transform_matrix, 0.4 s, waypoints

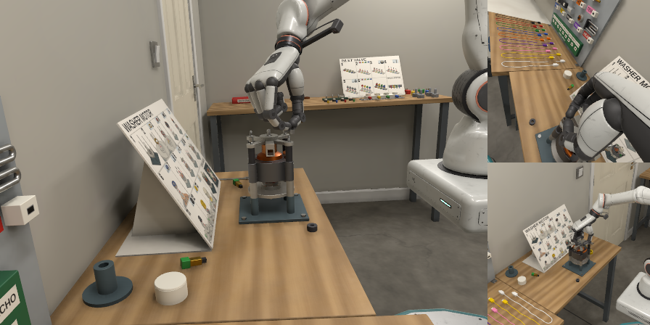R 511 38 1001, -15 14 -98, 71 70 -1, 0, tips 24 53 154, 26 77 157, 9 64 89, -15 61 80, -31 59 72. Base. Camera 599 871 1165, 2 -96 -27, -100 0 -6
matrix: -0.688 0.710 -0.151 0.511 0.695 0.704 0.144 0.038 0.209 -0.006 -0.978 1.001; gripper: 0.000; thumb: 0.024 0.053 0.154; index: 0.026 0.077 0.157; middle: 0.009 0.064 0.089; ring: -0.015 0.061 0.080; little: -0.031 0.059 0.072
base: 0.000 0.000 0.000

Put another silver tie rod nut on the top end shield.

matrix: -0.695 0.709 -0.121 0.514 0.690 0.704 0.168 0.038 0.204 0.033 -0.978 1.000; thumb: 0.025 0.055 0.154; index: 0.026 0.074 0.156; middle: 0.009 0.062 0.095; ring: -0.014 0.059 0.084; little: -0.030 0.058 0.075
